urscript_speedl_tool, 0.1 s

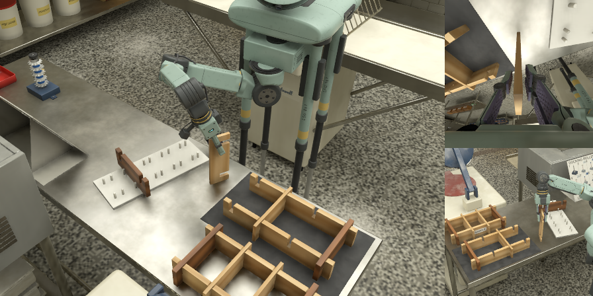R -4 907 1046, 32 93 16, -44 0 90, 24. Base. Camera 1921, 1 66 75, 100 -1 0

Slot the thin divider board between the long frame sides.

speedl(in_tool([0.027, 0.002, 0.004, -0.01, -0.91, 0.01]), a=5)
rq_move(203)
set_base([0.000, 0.000, 0.00])
